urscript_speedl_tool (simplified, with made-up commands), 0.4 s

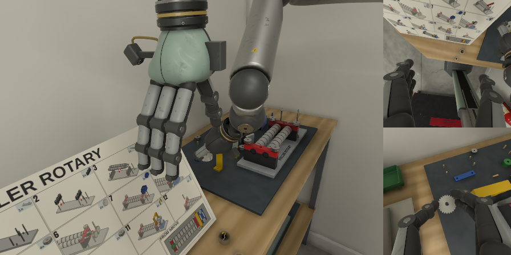R 24 366 585, -36 75 56, 83 -3 56, 30, tips 0 -25 145, 23 15 145, 0 23 147, -23 78 144. L -10 154 295, 0 100 0, 56 0 83, 126, tips 0 76 145, 23 -74 147, 0 -74 146, -23 -74 146. Base. Camera 473, -3 43 90, 100 6 0

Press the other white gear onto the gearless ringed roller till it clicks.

right: speedl(in_tool([0.054, 0.002, -0.060, 0.00, 0.00, 0.00]), a=5)
right: rq_move(225)
right: set_thumb([0.000, 0.000, 0.000])
right: set_index([0.000, 0.000, 0.000])
right: set_middle([0.000, 0.000, 0.000])
right: set_ring([0.000, 0.000, 0.000])
left: speedl(in_tool([0.000, 0.001, -0.082, 0.00, 0.00, 0.00]), a=5)
left: rq_move(0)
left: set_thumb([0.000, 0.000, 0.000])
left: set_index([0.000, 0.000, 0.000])
left: set_middle([0.000, 0.000, 0.000])
left: set_ring([0.000, 0.000, 0.000])
set_base([0.000, 0.000, 0.000])
